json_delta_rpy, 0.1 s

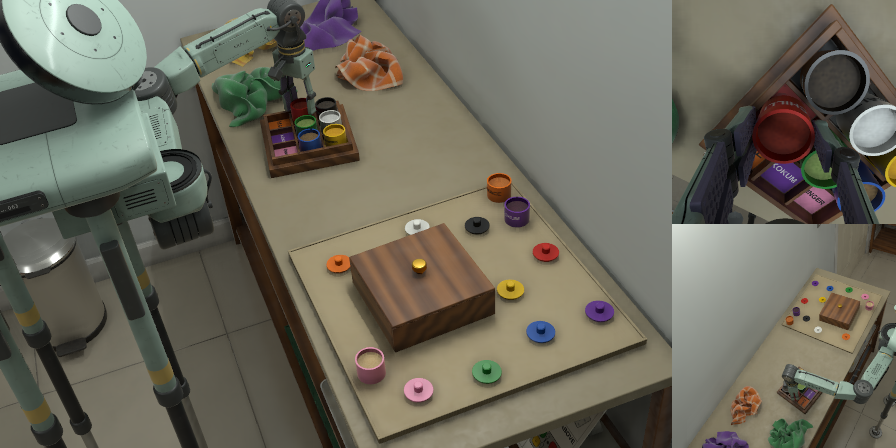R 588 455 80, 0 0 -100, 59 -81 0, 50. Base. Camera 214 -1371 1290, 17 74 -65, 94 -32 -12

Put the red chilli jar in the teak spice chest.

{"arm": {"position": {"x": -0.5, "y": -0.2, "z": -3.2}, "grip": 0.34}}
